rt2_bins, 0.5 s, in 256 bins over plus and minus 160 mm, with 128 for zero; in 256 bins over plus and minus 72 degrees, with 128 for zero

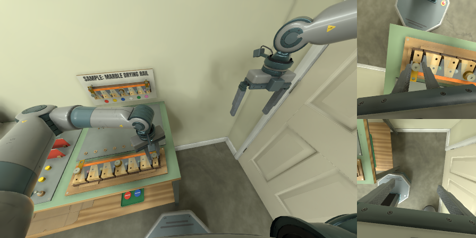R 475 -322 277, 0 0 -100, 0 -100 0, 128. L 426 94 61, 0 0 -100, -47 88 0, 33. Base. Camera 136 -7 603, 70 -5 -72, -7 -100 0

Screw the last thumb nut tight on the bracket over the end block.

0 128 128 128 128 128 128 0 128 127 127 128 128 67 255 128 128 128
